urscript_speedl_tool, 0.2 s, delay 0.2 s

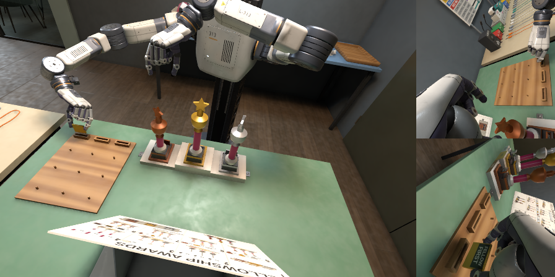R -439 569 599, -8 82 -57, 99 0 -14, 26, tips 15 18 124, 14 74 125, 6 43 68, -9 40 60, -21 40 55. L -105 296 587, -6 98 -20, 89 14 44, 38, tips 15 -10 124, 15 -83 126, 7 -43 74, -10 -40 66, -21 -39 59. Base. Camera 1417, 8 69 72, 99 -12 0

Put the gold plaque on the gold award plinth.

speedl(in_tool([0.012, 0.234, -0.031, 0.00, 0.00, 0.00]), a=5) # right
rq_move(226) # right
set_thumb([0.000, 0.000, 0.000]) # right
set_index([0.000, 0.000, 0.000]) # right
set_middle([0.000, 0.000, 0.000]) # right
set_ring([0.000, 0.000, 0.000]) # right
set_little([0.000, 0.000, 0.000]) # right
speedl(in_tool([-0.011, -0.008, -0.040, -0.03, 0.05, -0.07]), a=5) # left
rq_move(154) # left
set_thumb([0.000, 0.000, 0.000]) # left
set_index([0.000, 0.000, 0.000]) # left
set_middle([0.000, 0.000, 0.000]) # left
set_ring([0.000, 0.000, 0.000]) # left
set_little([0.000, 0.000, 0.000]) # left
set_base([0.000, 0.000, 0.00])
